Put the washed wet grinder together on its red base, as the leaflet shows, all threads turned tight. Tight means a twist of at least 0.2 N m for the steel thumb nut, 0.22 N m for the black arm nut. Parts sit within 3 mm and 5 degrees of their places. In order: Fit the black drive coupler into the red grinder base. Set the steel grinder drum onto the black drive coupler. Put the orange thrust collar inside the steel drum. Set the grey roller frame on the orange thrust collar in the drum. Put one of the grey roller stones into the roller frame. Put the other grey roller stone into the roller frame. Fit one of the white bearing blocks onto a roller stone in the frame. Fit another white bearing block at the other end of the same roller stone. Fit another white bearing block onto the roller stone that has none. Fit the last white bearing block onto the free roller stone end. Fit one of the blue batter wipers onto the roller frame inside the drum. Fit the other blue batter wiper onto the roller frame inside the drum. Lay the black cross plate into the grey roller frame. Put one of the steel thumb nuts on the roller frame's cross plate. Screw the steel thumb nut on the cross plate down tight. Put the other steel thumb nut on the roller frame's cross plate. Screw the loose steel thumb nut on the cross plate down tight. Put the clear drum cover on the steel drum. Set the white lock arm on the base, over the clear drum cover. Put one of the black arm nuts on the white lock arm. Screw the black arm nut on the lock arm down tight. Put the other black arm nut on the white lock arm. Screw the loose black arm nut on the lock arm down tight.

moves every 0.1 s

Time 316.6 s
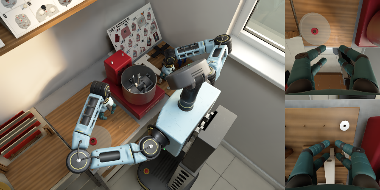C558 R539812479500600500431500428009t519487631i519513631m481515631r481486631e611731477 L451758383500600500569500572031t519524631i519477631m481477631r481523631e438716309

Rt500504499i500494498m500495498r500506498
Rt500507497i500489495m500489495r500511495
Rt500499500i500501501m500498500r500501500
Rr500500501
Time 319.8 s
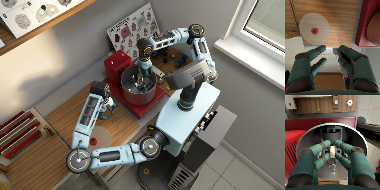C558 R500769455501600497570497429007t519488631i519511631m481512631r481488631e570721486 L451758383500600500569500572031t519524631i519477631m481477631r481523631e438715309

hold
hold
R500501501501498501500
R500503501502495501500
R500505501m500494499
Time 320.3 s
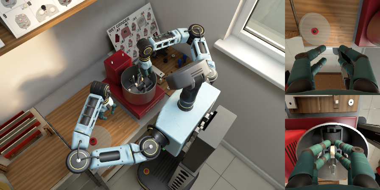C558 R500770455500600498572499430007t519488631i519511631m481512631r481488631e570721486 L451758383500600500569500572031t519524631i519477631m481477631r481523631e438715309

R500506500
R500506499500499500500
R500505498m500494498r500506498
R501507498
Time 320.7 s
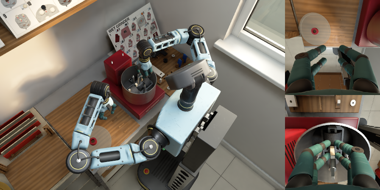C558 R499772455500600499573499432007t519488631i519511631m481512632r481488631e570722486 L451758383500600500569500572031t519524631i519477631m481477631r481523631e438715309

R501507499
Rm500493497r500506498
hold
hold
